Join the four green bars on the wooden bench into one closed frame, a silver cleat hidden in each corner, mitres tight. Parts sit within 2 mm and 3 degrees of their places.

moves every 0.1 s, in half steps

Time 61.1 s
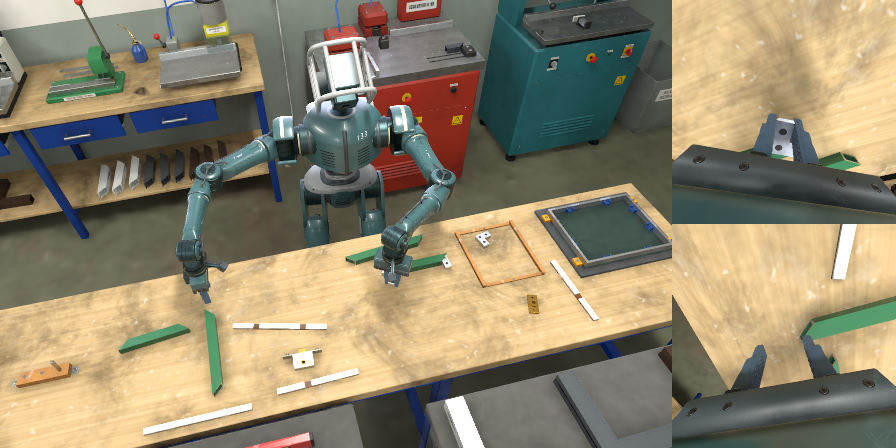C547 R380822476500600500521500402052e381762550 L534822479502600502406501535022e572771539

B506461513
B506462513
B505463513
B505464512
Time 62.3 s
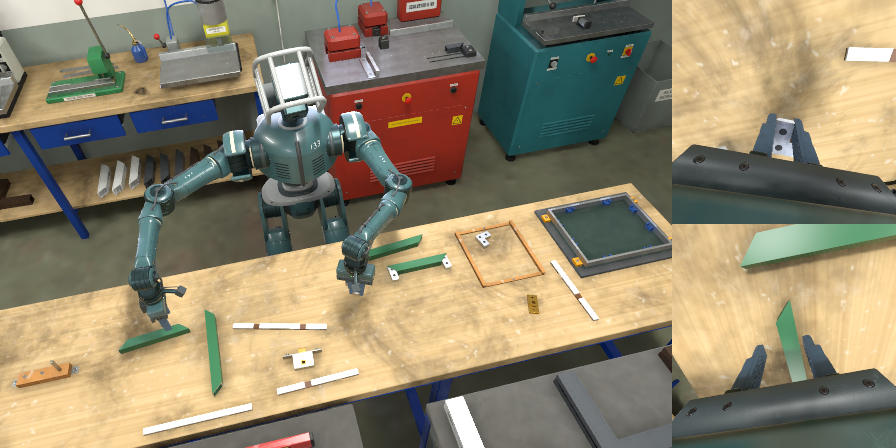C547 R351823452500600500531500405052e346762527 L504822472502600502403501524022e538771536

B503481507
B503483506
B502486505
B501488504
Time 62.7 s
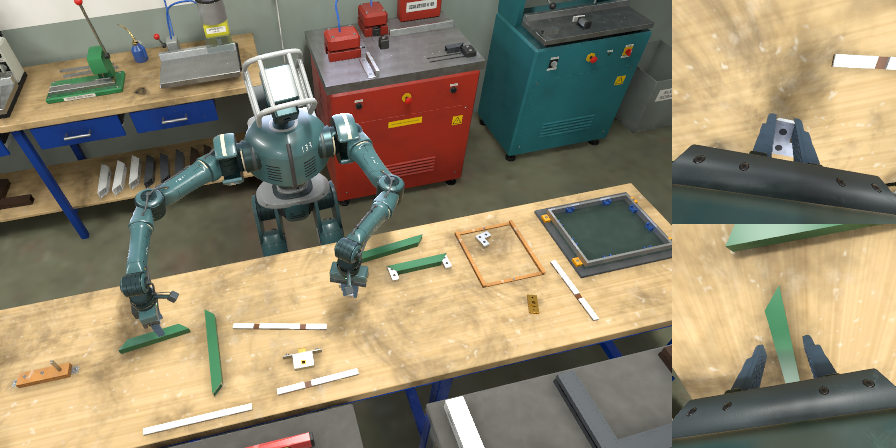C547 R347823447500600500533500406052e341762522 L499822470502600502403501522022e532771535

B501491503
B501494502
B501497501
hold
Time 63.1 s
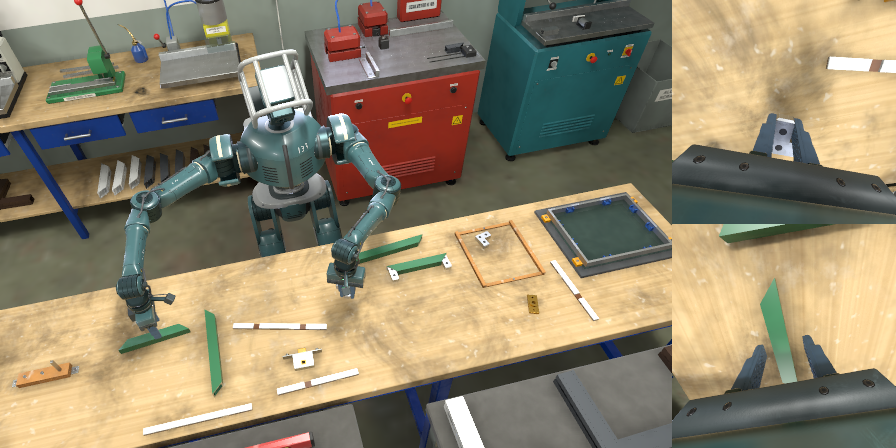C547 R346823446500600500534500406052e338762520 L498822469502600502402501522022e529771535

hold
R502518509500502500500
R502538513500504500500
R500556513
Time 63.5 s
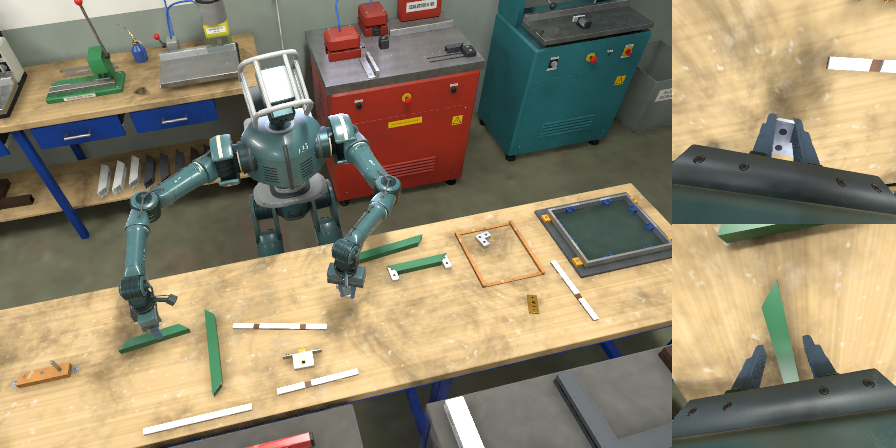C547 R346825447500600500533500406052e337764521 L498822469502600502402501522022e529771535

R502562509500502500500
R501550504
R499530502
R500512500
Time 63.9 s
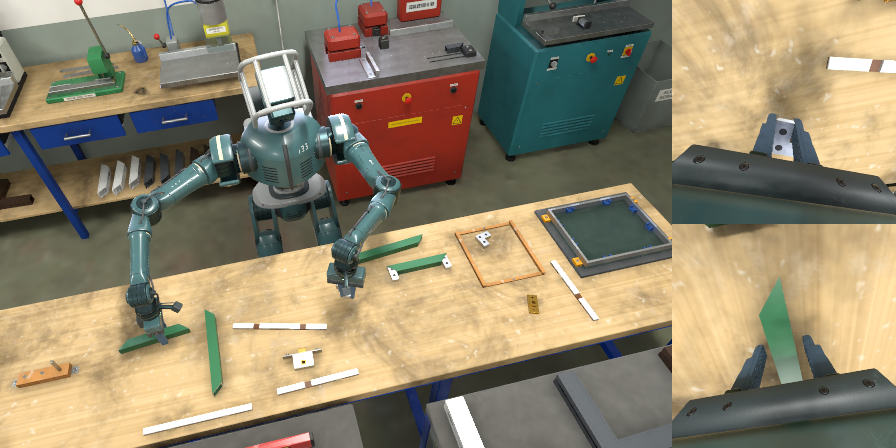C547 R346837449500600500532500405052e336768522 L498822469502600502402501522022e529771535

hold
hold
R500500500500500500460
R500500500500500500460
R500500500500500500460
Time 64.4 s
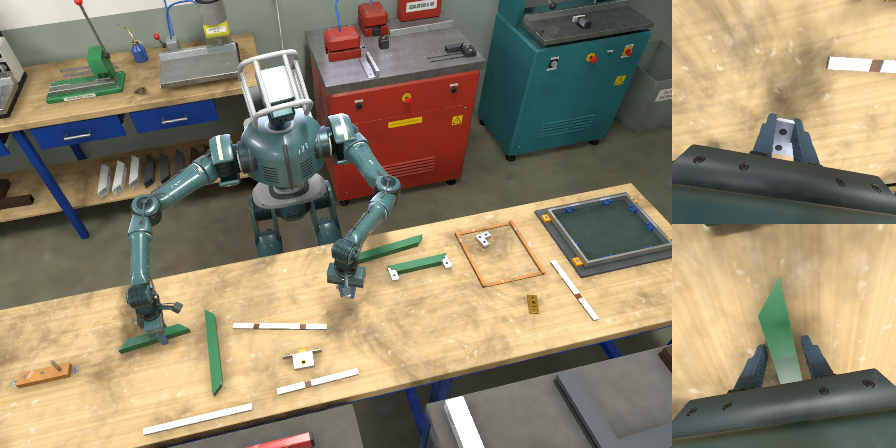C547 R346838449500600500532500405043e336768522 L498822469502600502402501522022e529771535

R500500500500500500460
R500500500500500500466
hold
hold
hold
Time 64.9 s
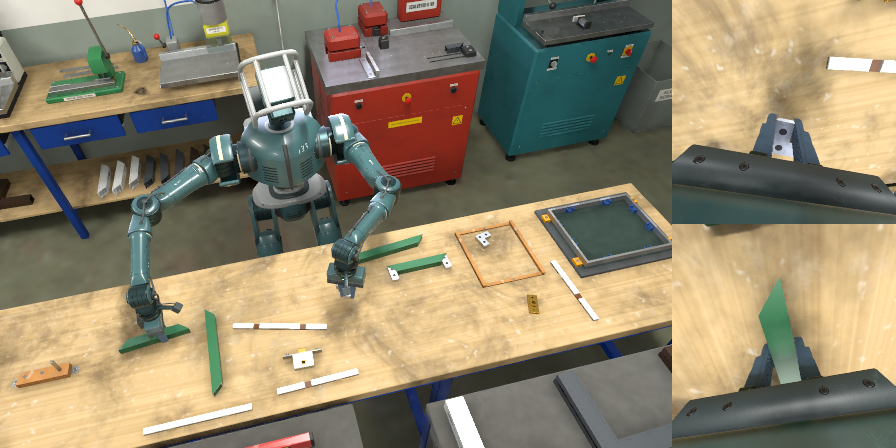C547 R346838449500600500532500405030e336768522 L498822469502600502402501522022e529771535

R500486500 L504514499
R502470501500502500500 L509530498500502500500
R508448502500506500500 L514550496
R517436505500514500500 L516562494500502500500
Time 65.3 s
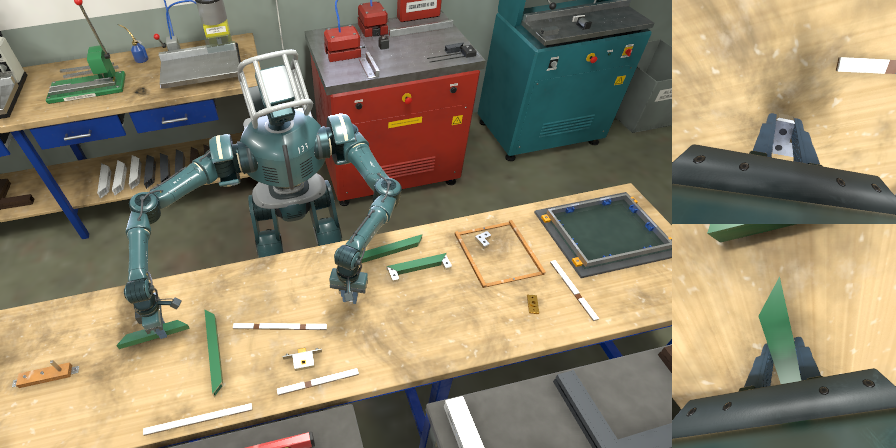C547 R347830449500600500528500404030e336766522 L500830469502600503403501523022e530774535

R540444512500536500500 L513558498500502500500
R566460518500558500500 L507542498
R585476521500574500500e507476496 L504524499
R596488522500582500500e513484491 L502512501
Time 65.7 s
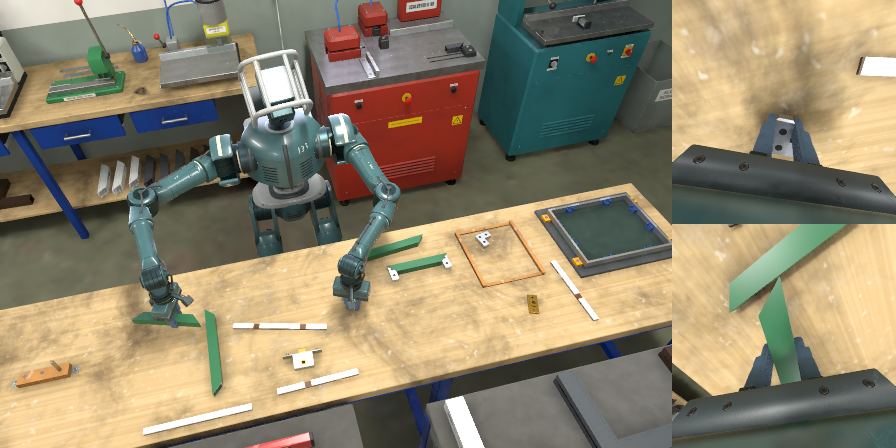C547 R363822453500600500482500402030e336761523 L502838469502600502403501524022e530779536

R599496525500586500500e519486487
R599500525501586498500
R599498525501586498500
R599500525501588498500
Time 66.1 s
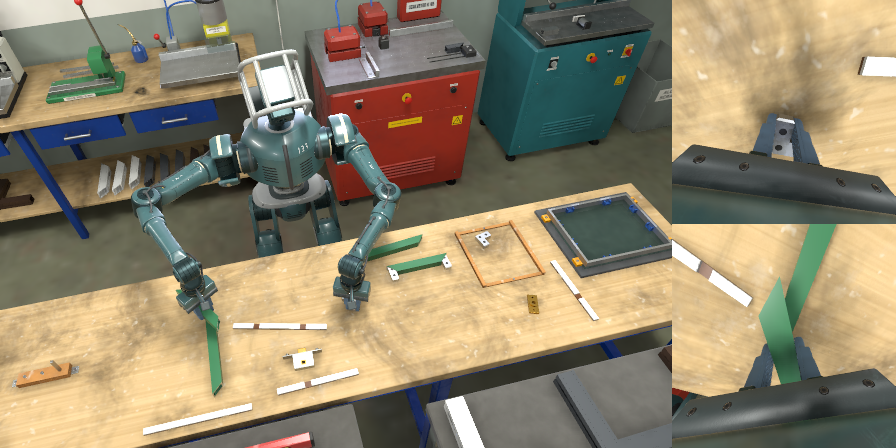C547 R385822458500600500426500433030e341758519 L502839469502600502403501524022e530779536

R599500525500588500500
R597500525500586500500
R601498526501586498500
R599498525501586498500e556482475
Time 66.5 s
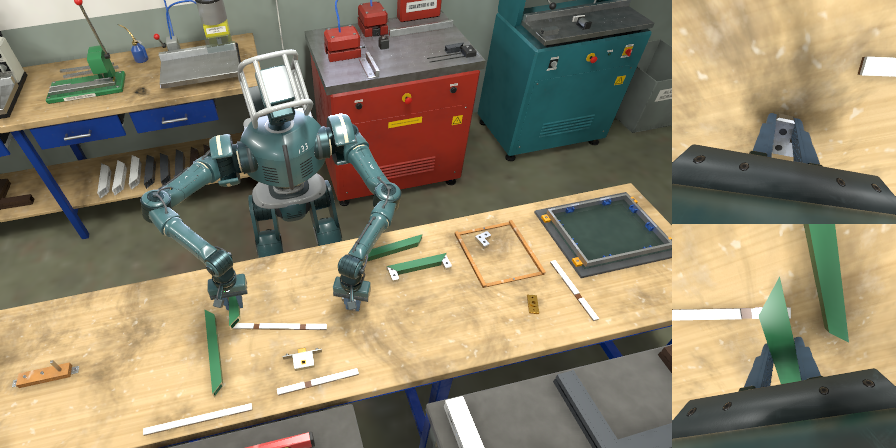C547 R404822463499600500401499484030e350756514 L502839469502600502403501524022e530779536

R599500525501588498500
R597498525500586500500
R601498526500588500500
R599498525501586498500
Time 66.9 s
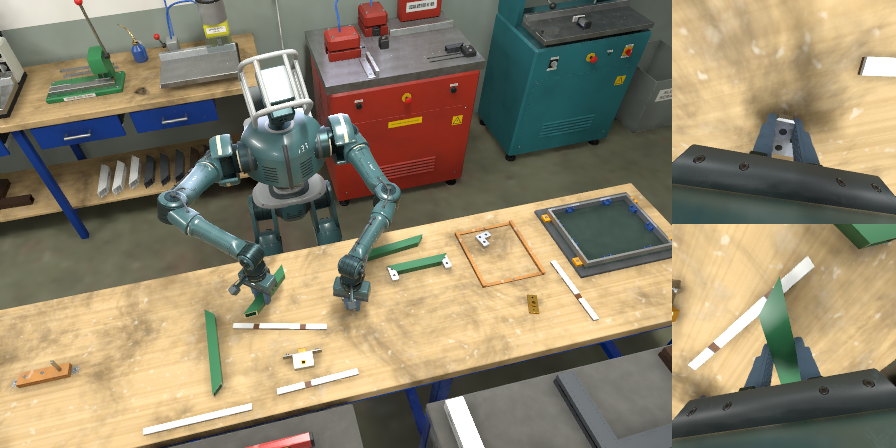C547 R429822469499600500417499555030e365753508 L502839469502600502403501524022e530779536

R599502525501586498500
R597504525501586498500
R589514522500580500500e579494494
R579526522500570500500
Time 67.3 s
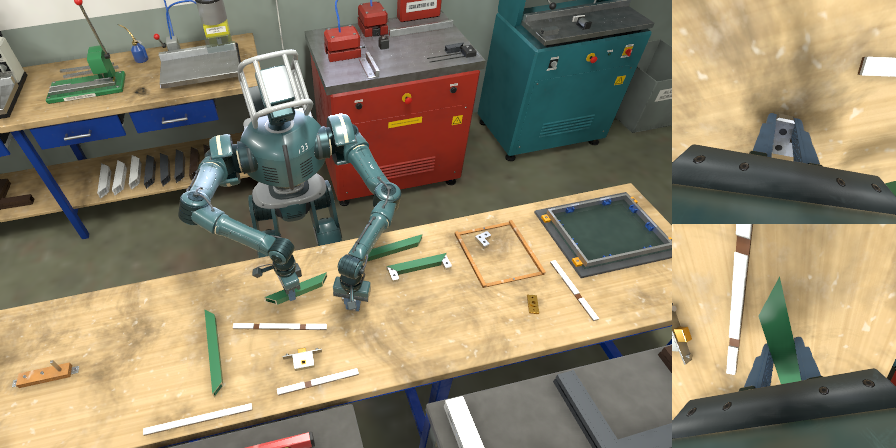C547 R449824474498600500464499593030e382752506 L502839469502600502403501524022e530779536

R552542514499546498500
R527554506499524498500
R508552500501510498500 L498500499
R502540501
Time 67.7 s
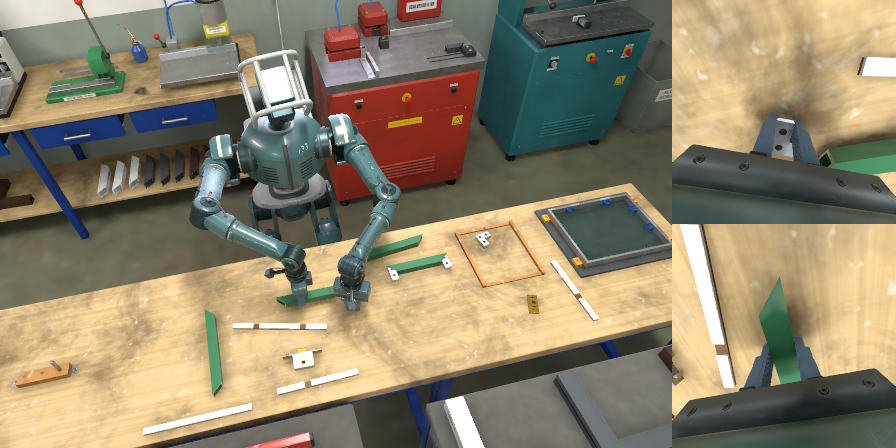C547 R455835475500600500481500598030e390756505 L501839469502600502403501524022e530779536

R500526500500500500500
R500514500
hold
hold
L500502500
L500504500
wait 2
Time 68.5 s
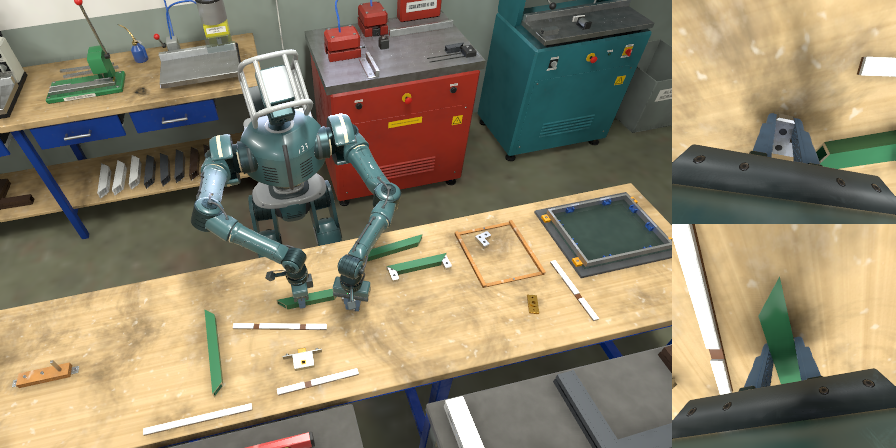C547 R455838475499600500480500598030e391758505 L501839469502600502403501524022e530779536

L499498504
L495494509
L489494507
L486496504
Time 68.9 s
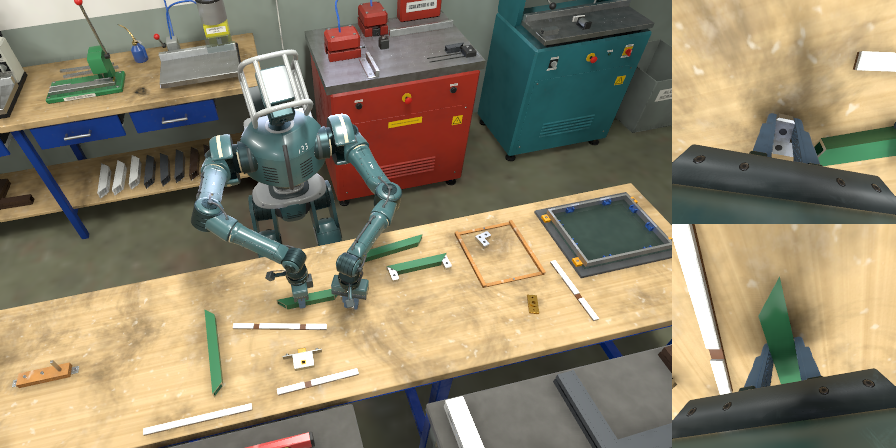C547 R455838475499600500480500598030e391758505 L500838470502600502403501524022e531779536

L487498502
L489500503
L491500503500498500500
L494500507500492500500
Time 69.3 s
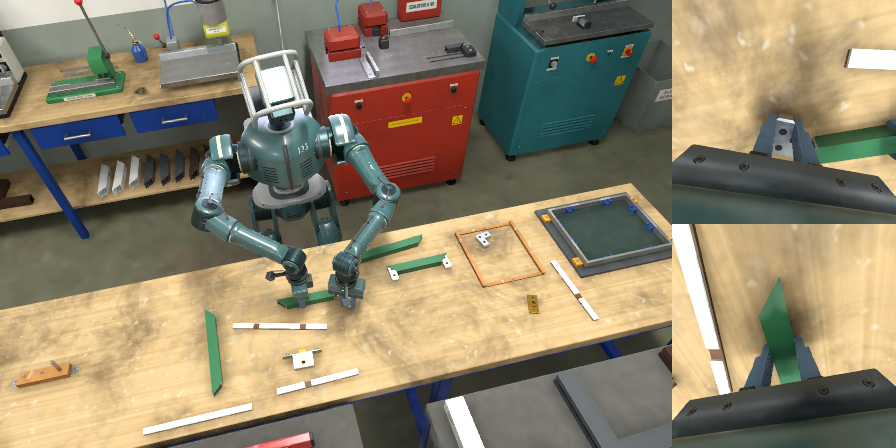C547 R455838475499600500480500598030e391758505 L498838471502600502403502523022e530779536

L500500508500482500500e509496505
L505500512500470500500e515494506
L506498514500464500500
L504500514501464502500
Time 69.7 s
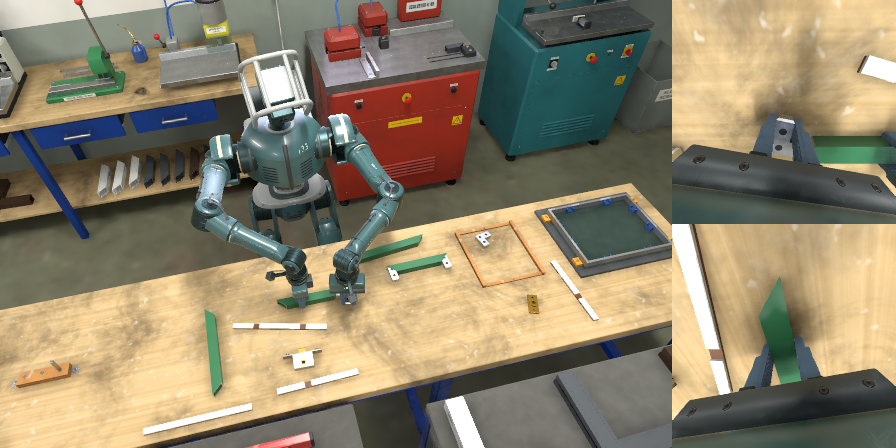C547 R455838475499600500480500598030e391758505 L498838473502600502400502499022e533779537

L502500513501464502500
L500500513500466500500
L496500507500480500500
L489500501
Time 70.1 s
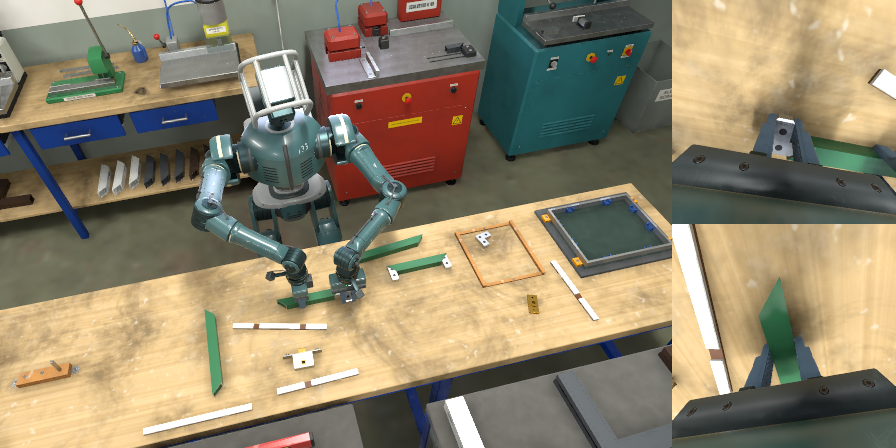C547 R455838475499600500480500598030e391758505 L498838476501600502402502480022e535780538

hold
L498500499500500500500
hold
hold
L489500497
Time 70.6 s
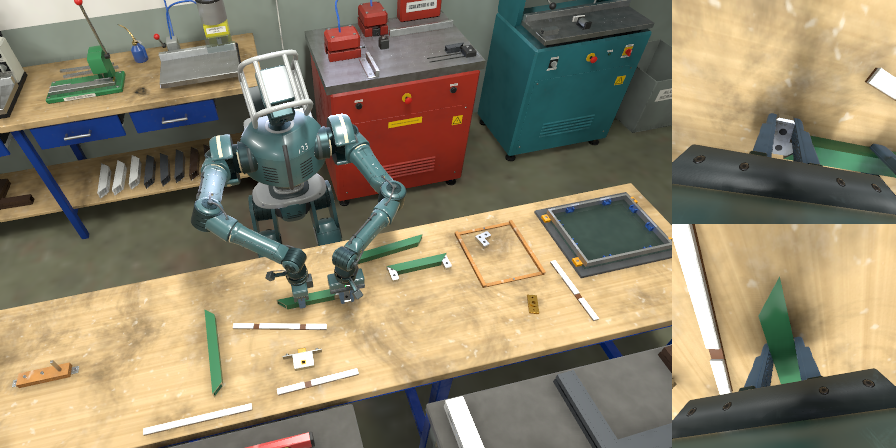C547 R455838475499600500480500598030e391758505 L497838475501600502402502480022e534780538

L476500495
L475500494
L478500496
L484500497500498500500
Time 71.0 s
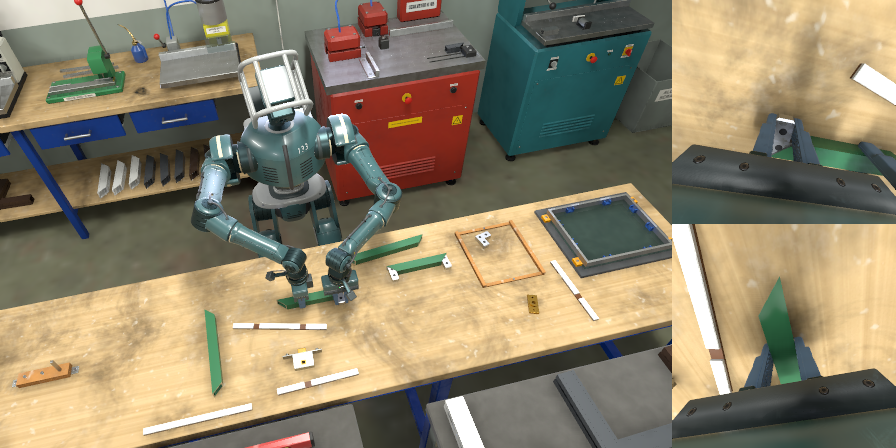C547 R455838475499600500480500598030e391758505 L492838474501600502402502480022e531780536

L489500497
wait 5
R500500500
hold
hold
L498498499500500500500
hold
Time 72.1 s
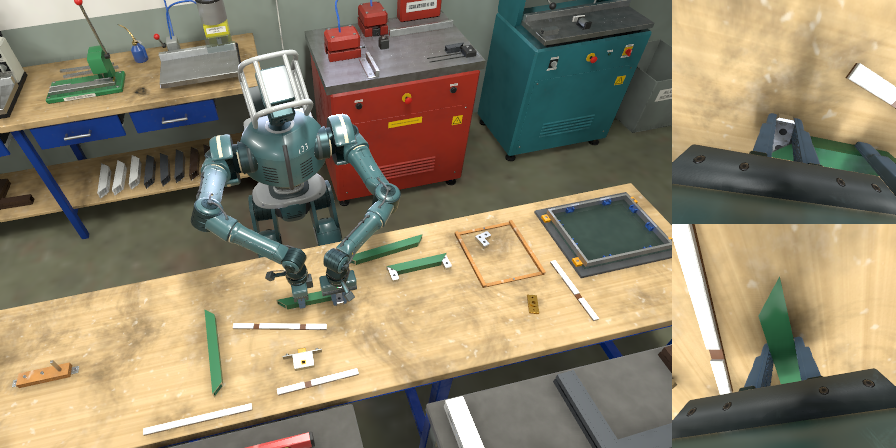C547 R455838475499600500481500598030e390758505 L491838474502600502402502480022e529780535

hold
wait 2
R500500500500500500518 L499500502500500500519
hold
R500500500
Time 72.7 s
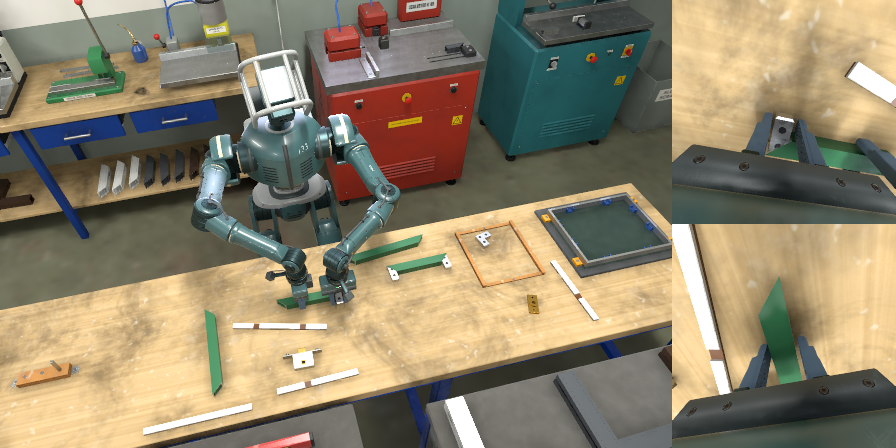C547 R455837475499600500481500598043e391758505 L490838474502600502402502480037e529780535

hold
R500498500500500500504 L501498498500500500504
R500488500 L500486500
R500476500500498500500 L506470502
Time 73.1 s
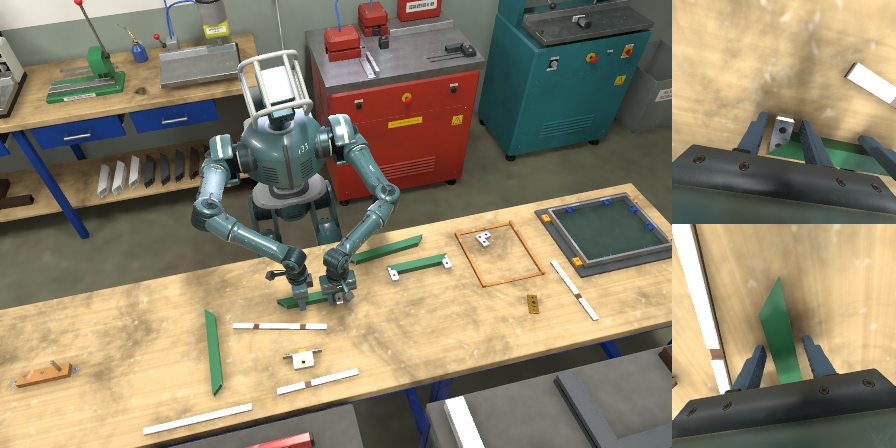C547 R455836475499600500481500598052e390758505 L491836474502600502402502480045e529780535

R502462501500484500500 L522458509500498500500
R506456502500468500500 L543454517
R510466503500446500500 L569464527500498500500
R511482503500428500500 L590480535500496500500
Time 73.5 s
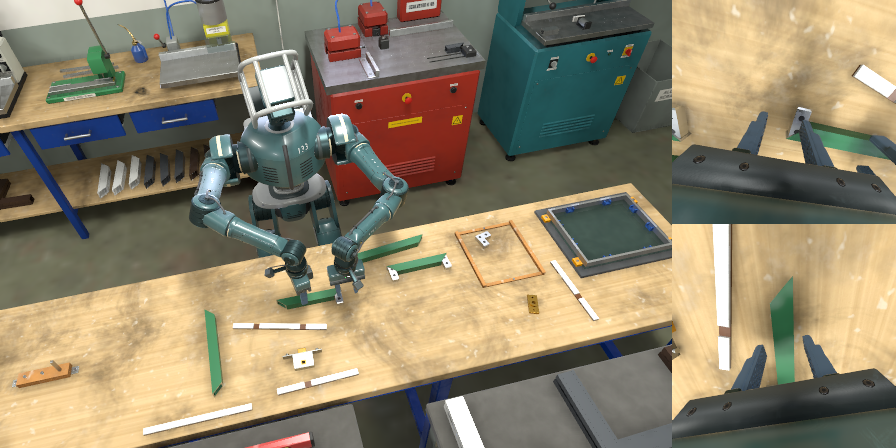C547 R456829475499600500464500593052e390755505 L497828477502600502402502479045e538776539

R514490502500420500500 L599492540500496500500e574492551
R514494502499416502500 L601496540500496500500
R513496504499414502500 L601498539501496498500
R513496504500414500500 L601500540501496498500
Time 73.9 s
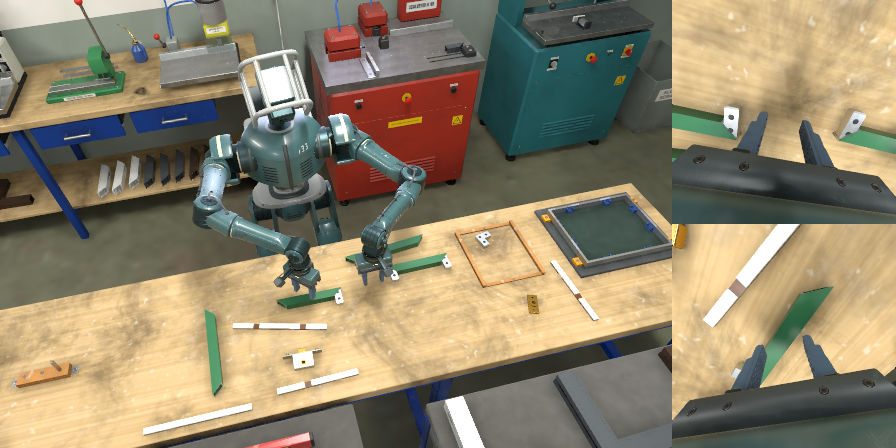C547 R459827476499600500412499548052e392756505 L522826487502600502403502475045e554775552

R514498502500414500500 L603498541500494500500
R514500502500414500500 L603498539500494500500
R514500502500414500500 L601498539e539494558
R514500502500412500500 L601498539501496498500e536490561
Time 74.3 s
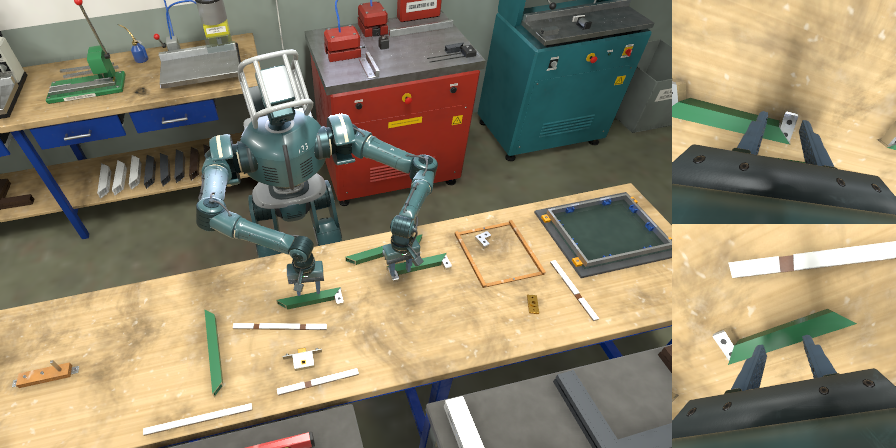C547 R462826477500600500401500484052e394758505 L544826496501600502404502472045e564775566

R514500502500414500500 L601498539501494498500e530494555
R513500504500416500500 L601498539e526492554
R513496504500414500500 L603498539500496500500
R514492502500412500500 L603498539500494500500
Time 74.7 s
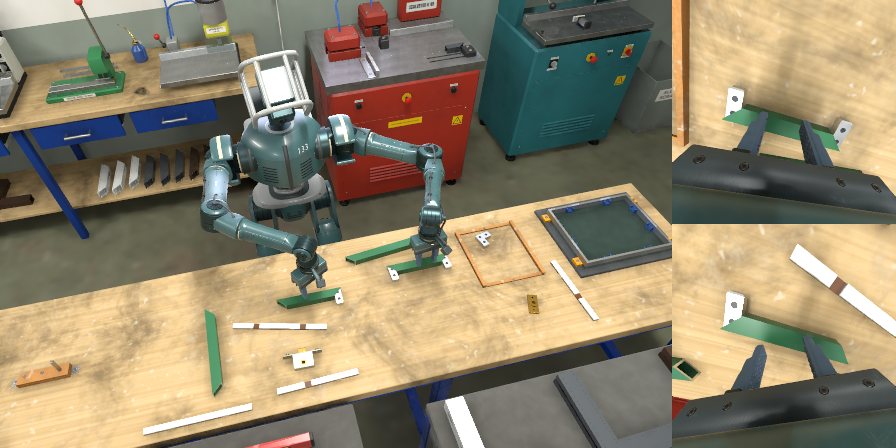C547 R465826477500600500431500427052e396760505 L566825505501600502405502469045e570773578

R514490502498414499500 L601500540
R514490502498416499500 L599498538501496498500
R513490504500418500500 L601496539501494498500
R511490503499426502500 L601498539
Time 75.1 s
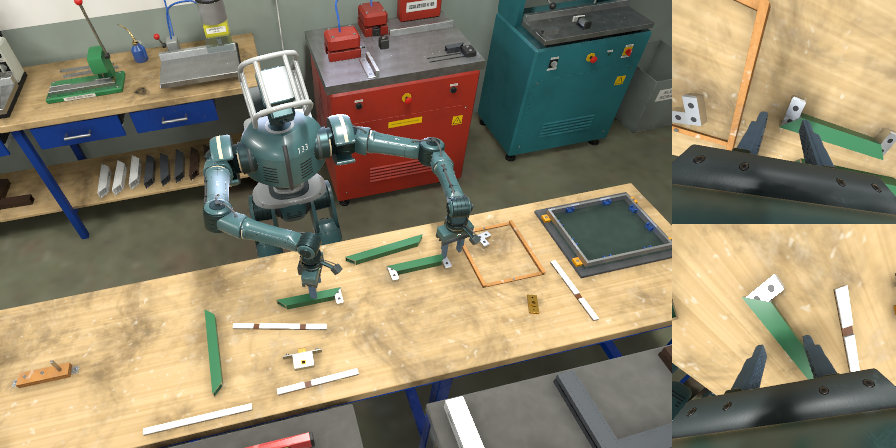C547 R468824478500600500489500401052e399761505 L588824514501600502406502465045e573773585

R508492502500444500500 L603500539501496498500
R506494500500464500500 L603498539499494498500
R502500499500482500500 L597496537e501492498
L588494535501496498500e498490487
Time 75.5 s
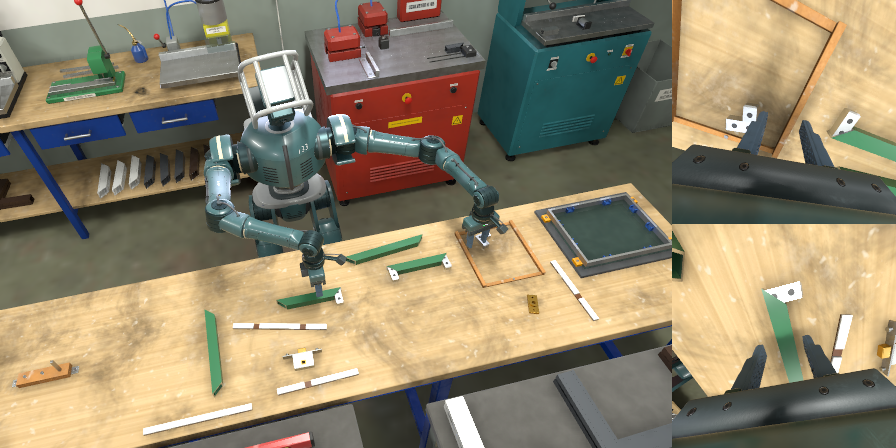C547 R470822478500600500520500402052e400761505 L611824523501600502407502462045e573772587

L565494526e497492480
L542496515
L521498506
hold
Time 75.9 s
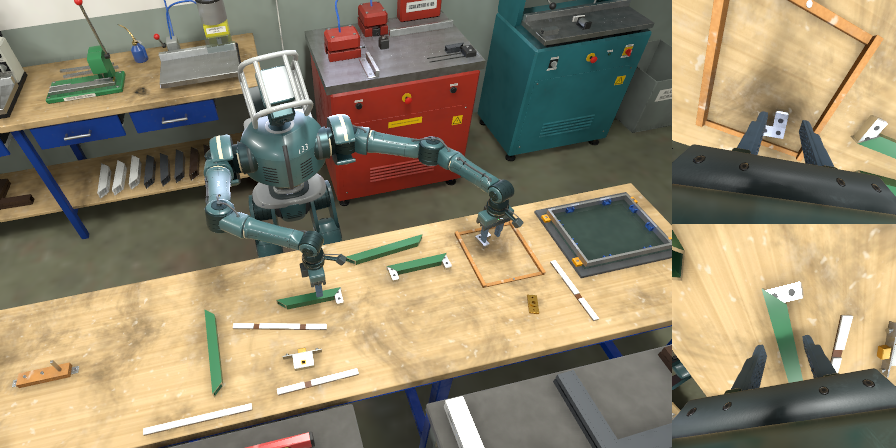C547 R470823478500600500520500402052e400761505 L621823528502600502408502461045e572771584

hold
hold
hold
R498518499 L496510507500498500500
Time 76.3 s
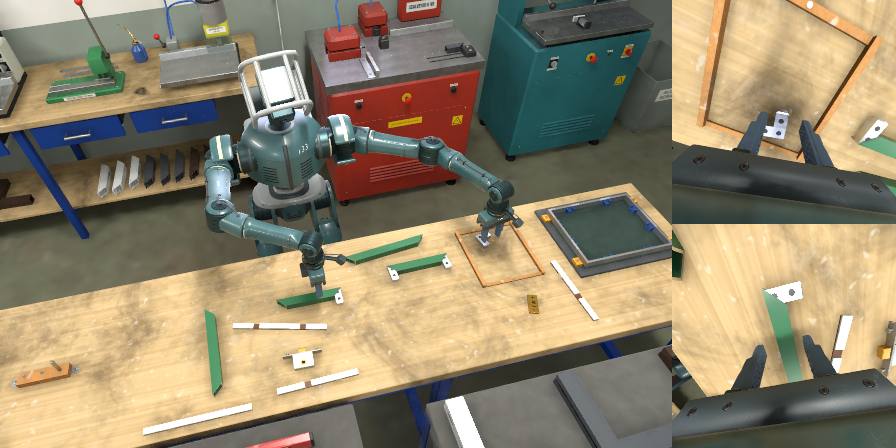C547 R470823478500600500520500402052e400761505 L621823528502600502408503461045e572771584

R496538499 L494522515500496500500
R496556499 L492536519499496502500
R496562499 L493548517499496502500
R498548499 L495552511
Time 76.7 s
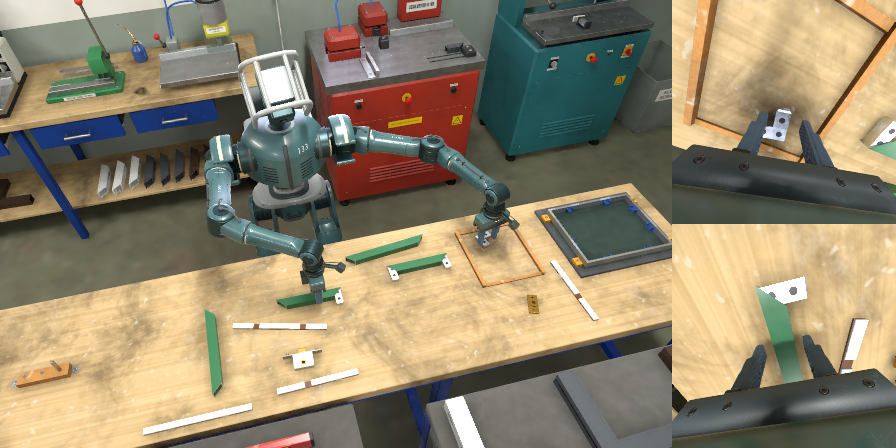C547 R469834478500600500520500402052e400767505 L619830531502600502409502458045e574774589

R500526500 L497548503
R500512500 L500532500
L500516500
L498506499
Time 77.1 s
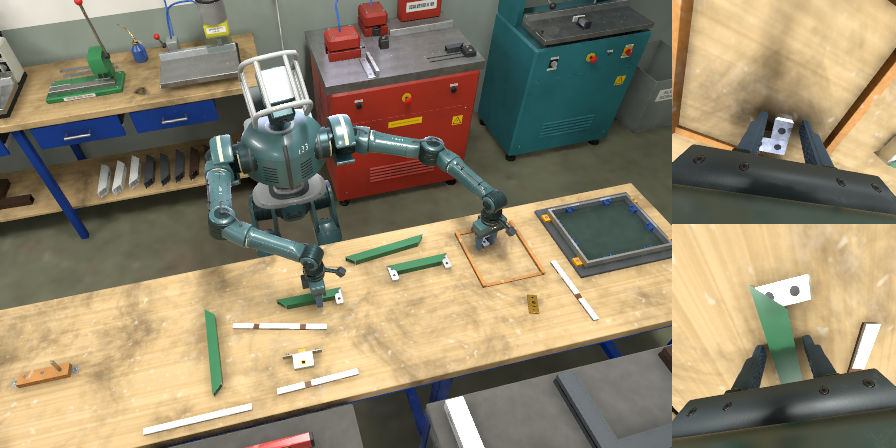C547 R469837478500600500520500402052e400769505 L619837532502600502409502458045e574776590

L500502500
hold
hold
R500500500500500500460 L500500500500500500460
R500500500500500500460 L500500500500500500460
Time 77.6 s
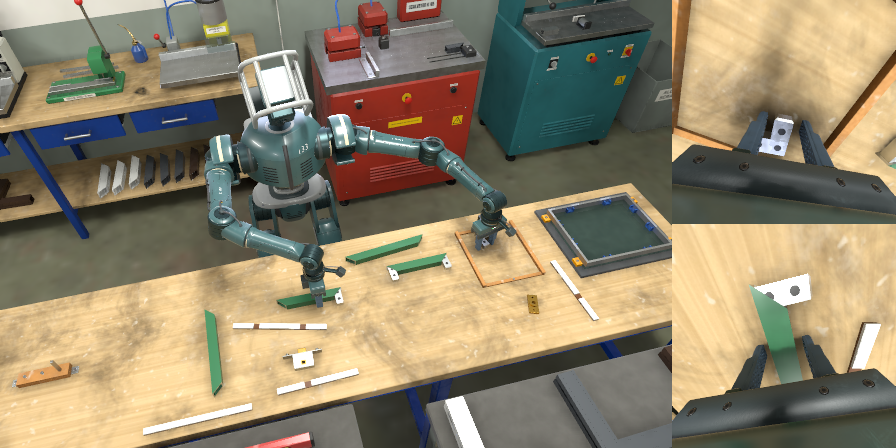C547 R469837478500600500520500402047e400769505 L619838532502600502409502458043e574777590

R500500500500500500460 L500500500500500500460
R500500500500500500463 L500500500500500500466
hold
hold
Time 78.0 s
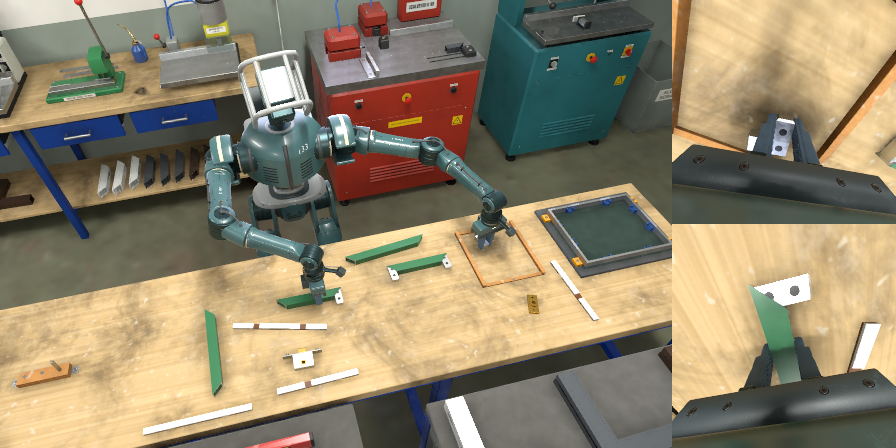C547 R469837478500600500520500402030e400769505 L619838532502600502409502458022e574777590

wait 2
R500490500
R500478500500502500500e502478501
R500460500500504500500e498470501
R498448499500508500500 L500498500
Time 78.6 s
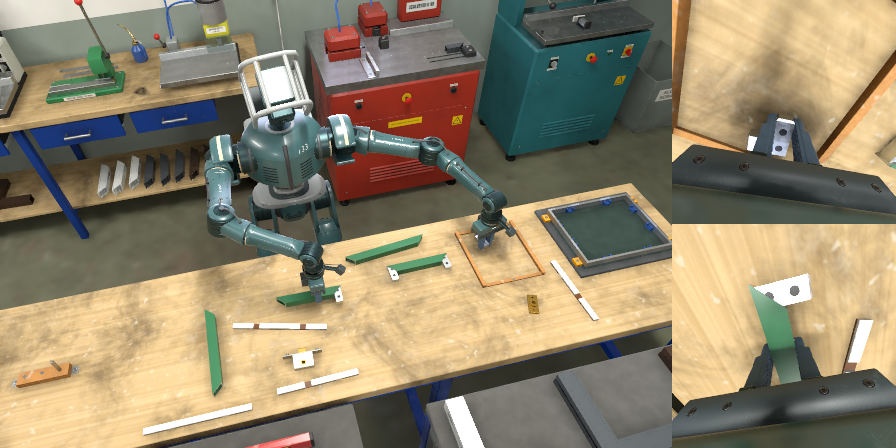C547 R469834478500600500519500402030e400765505 L619838532502600502409502458022e574776590

R494450498500520500500 L500486500
R492458500500534500500 L498470499
R488470498500548500500 L486454498500508500500
R485482500500558500500 L469446493500520500500
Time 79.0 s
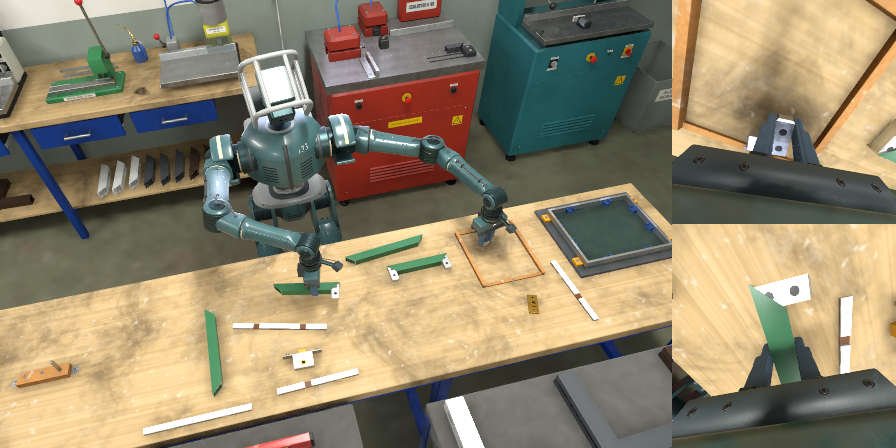C547 R467824478500600500493500400030e398760505 L618832531501600502408502460022e574775591

R485490500500564500500 L441456487501538498500
R484492497500566500500 L418472482502552501500
R484494497500566500500 L404486480502560501500
R484496499500564500500 L397494475502566501500
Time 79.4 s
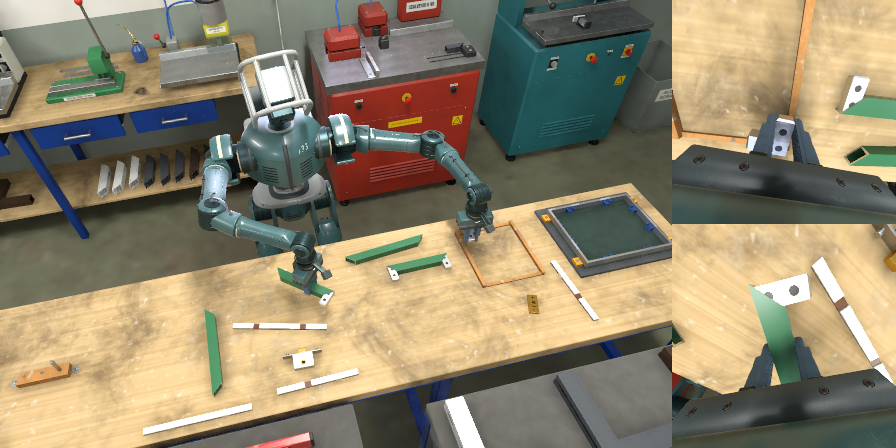C547 R464822477500600500447500415030e395758505 L602826527502600502400502496022e575773595

R484496499500566500500 L395498475502568501500e501496496
R484496497500566500500 L397500475501566502500e499494489
R486496498500566500500 L395500475501566502500
R485498500500566500500 L397500475502566501500
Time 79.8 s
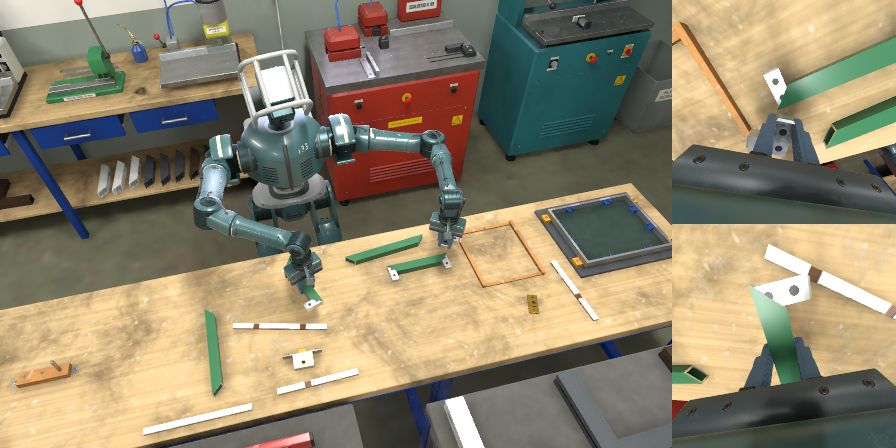C547 R460822477499600500412499452030e392756505 L579825521502600502411501546022e575773594

R484500499501566498500 L397500475502566501500
R484498497501566498500 L395498475502566501500
R484498497500566500500 L397498475501566502500
R484498499500566500500e493486502 L399500476501566502500e485500454
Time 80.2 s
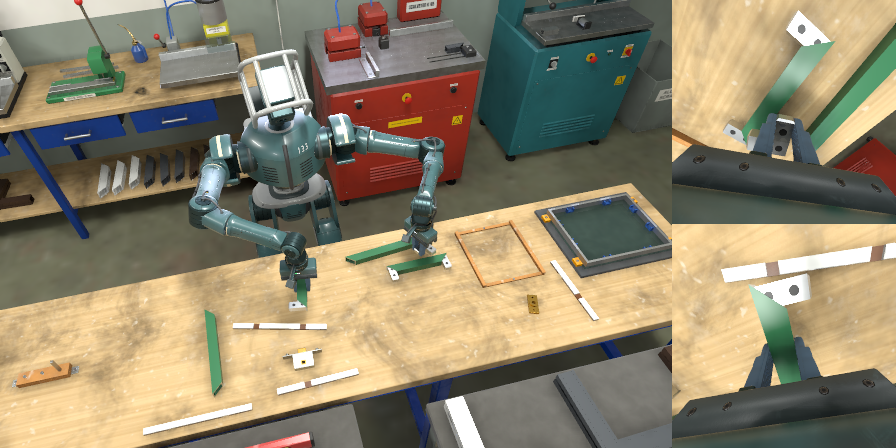C547 R457822477500600500400500501030e388755505 L556825515502600503445499584022e573774585

R485500500500564500500 L396500477500564500500e484500449
R484500499500566500500 L395498475500566500500e478504441
R484500497500566500500 L397500475502566501500e473502436
R484504497500566500500 L399500476502564501500e471502437
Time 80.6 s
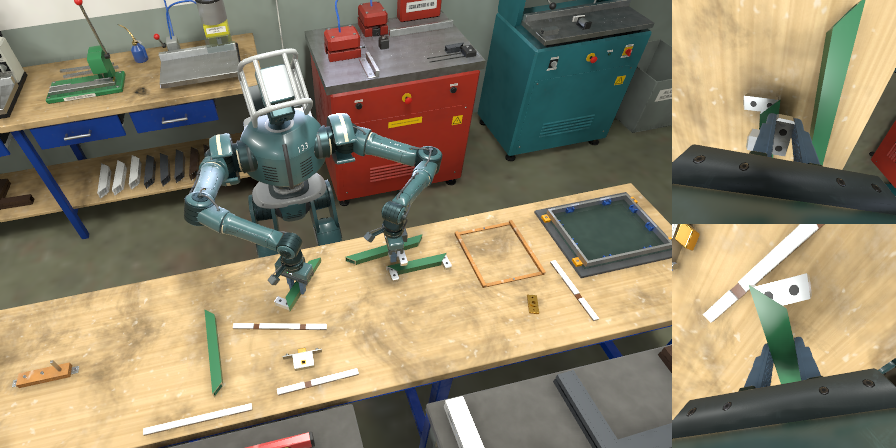C547 R453822476499600500413500549030e386752505 L533826509502600503493497600022e568774572

R485504500500566500500 L399498476499566502500e465502435
R485502500500566500500 L397498475499566502500
R484506497500564500500 L397500475500566500500
R484508497501562498500 L399502476500564500500
